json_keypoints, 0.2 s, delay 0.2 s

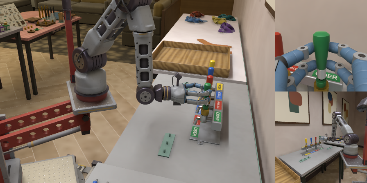R 719 -401 198, 95 -32 1, -32 -95 3, 17, tips 19 -15 145, 18 17 145, -18 14 145, -18 -14 144. Base. Camera 130 -1254 700, 29 85 -45, 95 -31 2
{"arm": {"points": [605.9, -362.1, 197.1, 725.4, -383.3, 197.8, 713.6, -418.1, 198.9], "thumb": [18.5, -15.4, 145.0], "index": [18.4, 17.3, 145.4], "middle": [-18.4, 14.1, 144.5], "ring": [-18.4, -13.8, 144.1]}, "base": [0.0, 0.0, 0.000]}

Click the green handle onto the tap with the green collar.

{"arm": {"points": [605.8, -362.1, 182.5, 723.0, -390.2, 183.5, 715.8, -411.3, 184.1], "thumb": [17.5, 15.6, 126.0], "index": [19.4, -27.7, 113.4], "middle": [-17.4, -24.9, 119.5], "ring": [-17.4, 24.3, 120.1]}}
